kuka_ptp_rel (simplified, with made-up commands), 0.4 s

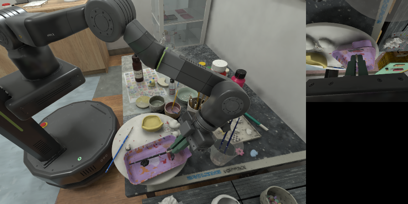R joints 74 90 22 -20 99 148, 111 -657 101, -46 39 -80, -64 -77 -1, 5. Torso joints 254. Camera -100 -757 548, 54 45 -71, 58 -81 -7

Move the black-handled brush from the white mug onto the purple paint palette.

PTP_REL {A1 0.13, A2 2.76, A3 -3.35, A4 -0.04, A5 1.03, A6 0.45}
GRIP(0.0)
